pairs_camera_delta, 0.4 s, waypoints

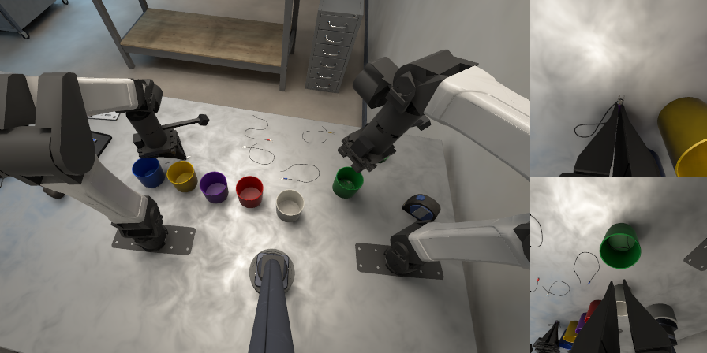R 221 -35 583, -23 52 82, 55 77 -33, 12. L -240 -59 742, 1 50 87, 22 84 -49, 3. Camera 628, 0 -50 -87

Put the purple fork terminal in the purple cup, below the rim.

R: position x=+1 y=+0 z=+0 rotation rx=+0.1 ry=+0.3 rz=+0.0 | L: position x=+0 y=-4 z=-20 rotation rx=+3.8 ry=+3.6 rz=+0.3 grip=-3
